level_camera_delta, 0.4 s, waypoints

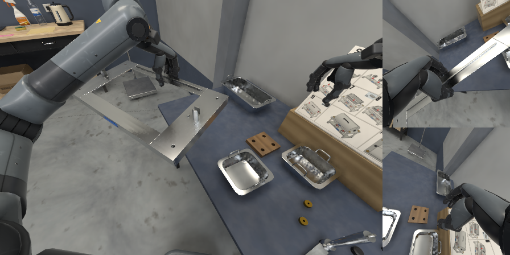R 385 247 387, 0 100 1, -6 -1 100, 44, tips 17 17 123, 26 77 125, 6 77 125, -13 40 67. L -86 254 476, -7 100 -6, -60 -9 -80, 33, tips 17 -25 124, 26 -74 124, 6 -74 124, -15 -74 121. Base. Camera 603, 0 72 70, 100 0 0

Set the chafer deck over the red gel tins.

R501499498500500500500t500500500i500500500r500500500 L500497497498500501485t503471490i499516497m500509498r500504499 B392500501
